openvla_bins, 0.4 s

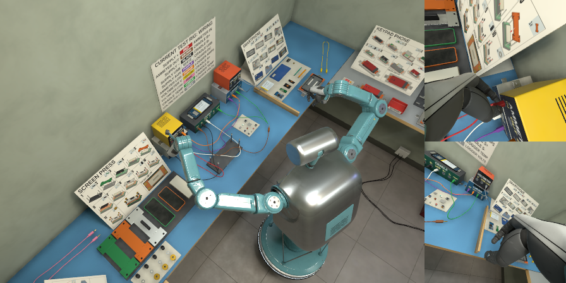R 550 -219 1609, -3 55 83, -49 -73 47, 11, tips 15 29 124, 15 65 125, 6 44 74. L -208 11 1567, -7 -40 91, 43 -84 -34, 0, tips 13 -39 123, 17 -58 125, 7 -45 63. Base. Camera 1474, -1 -53 -85

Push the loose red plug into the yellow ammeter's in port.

128 128 128 128 128 128 28 128 128 128 128 128 128 128 128 128 132 134 125 128 128 128 0 122 147 135 125 107 138 128 128 128 128 128 128
